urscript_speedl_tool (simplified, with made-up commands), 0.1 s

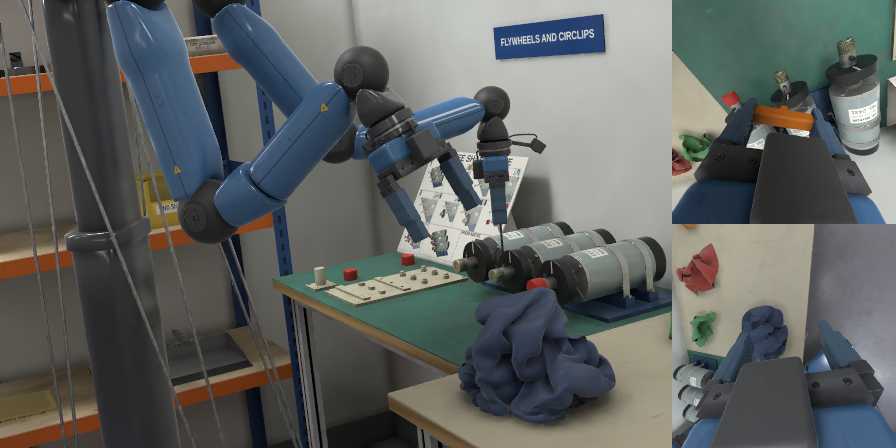R 122 232 1238, 41 90 -16, -76 24 -60, 94. L 296 359 1861, 0 100 -1, 17 1 99, 75. Camera 562, -2 18 98, 99 11 0

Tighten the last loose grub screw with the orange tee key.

right: speedl(in_tool([0.000, 0.000, 0.000, 0.00, 0.00, 0.00]), a=5)
right: rq_move(0)
left: speedl(in_tool([-0.001, 0.004, 0.015, 0.00, 0.00, 0.00]), a=5)
left: rq_move(78)
